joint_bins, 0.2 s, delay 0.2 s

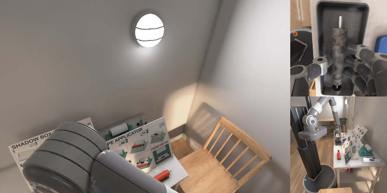R joints -73 43 4 119 -13 20 49, 171 436 57, 0 0 -100, 87 49 0, 22, tips 0 -23 175, 30 22 177, 0 22 178, -30 22 177. Torso joints 858. Base. Camera 25 156 937, 77 -1 -64, -1 -100 0

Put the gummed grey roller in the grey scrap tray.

128 130 128 127 128 126 128 11 128 128 128 128 128 128 128 128 128 128 128 128 128 128 128 128
